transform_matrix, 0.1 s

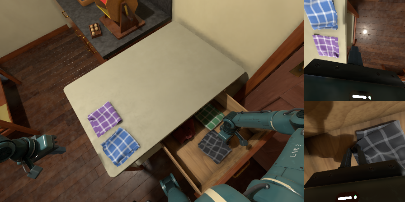R 139 -538 667, -31 0 -95, -5 100 2, 19. L 490 124 957, 0 -17 -99, 10 98 -17, 0. Base. Camera 209 -175 1505, 41 -17 -90, -56 -83 -9
right matrix: -0.948 -0.046 -0.314 0.139 -0.050 0.999 0.004 -0.538 0.313 0.019 -0.949 0.667; gripper: 0.019
left matrix: -0.995 0.099 -0.003 0.490 0.098 0.981 -0.168 0.124 -0.014 -0.167 -0.986 0.957; gripper: 0.000
base: 0.000 0.000 0.000

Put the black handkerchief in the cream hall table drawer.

right matrix: -0.948 -0.047 -0.313 0.138 -0.051 0.999 0.004 -0.535 0.313 0.020 -0.950 0.665; gripper: 0.017
left matrix: -0.995 0.099 -0.003 0.490 0.098 0.981 -0.167 0.124 -0.014 -0.167 -0.986 0.956
